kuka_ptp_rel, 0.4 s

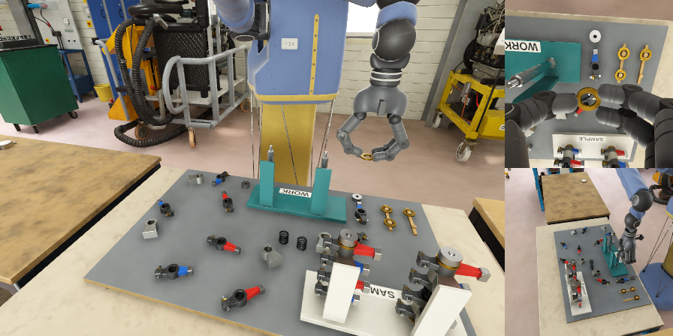R joints 111 12 -110 95 -72 18 100, 760 78 211, 1 1 -100, 29 96 1, 21, tips 0 -24 159, 15 19 160, -15 19 160. Torso joints 689. Base. Camera 1341 -215 525, -86 0 -51, 1 100 -1

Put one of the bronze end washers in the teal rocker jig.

PTP_REL {A1 3.89, A2 7.08, A3 -3.82, A4 9.31, A5 3.23, A6 -0.11, A7 1.40}
GRIP(6.4)
SET_base({forward 0.1, left 0.1, turn_left 0.04})
